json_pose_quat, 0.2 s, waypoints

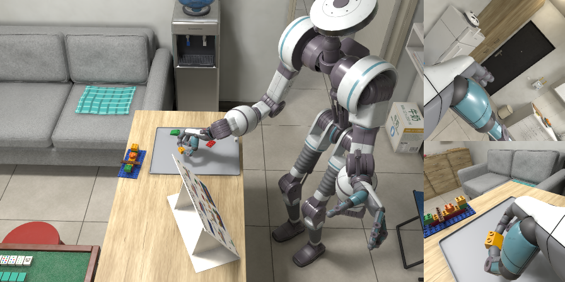R 597 -342 61, 60 0 -80, 0 -100 0, 14, tips 25 34 133, 26 81 135, 9 56 79. L 542 621 524, 96 21 -16, 22 -98 0, 119, tips 21 14 152, 30 -130 154, 6 -130 154. Base. Camera 1315 1076 1616, -39 -62 -68, -85 53 0
{"right": {"position": [0.597, -0.342, 0.061], "rotation": [0.000, -0.948, -0.002, -0.319], "gripper": 0.014, "thumb": [0.025, 0.034, 0.133], "index": [0.026, 0.081, 0.135], "middle": [0.009, 0.056, 0.079]}, "left": {"position": [0.542, 0.621, 0.524], "rotation": [0.071, -0.756, -0.083, -0.645], "gripper": 0.119, "thumb": [0.021, 0.014, 0.152], "index": [0.030, -0.130, 0.154], "middle": [0.006, -0.130, 0.154]}, "base": [0.000, 0.000, 0.000]}

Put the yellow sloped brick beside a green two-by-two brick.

{"right": {"position": [0.642, -0.349, 0.064], "rotation": [0.029, -0.943, -0.080, -0.321], "gripper": 0.000, "thumb": [0.025, 0.039, 0.131], "index": [0.027, 0.074, 0.132], "middle": [0.009, 0.056, 0.078]}, "left": {"thumb": [0.021, 0.013, 0.152]}}
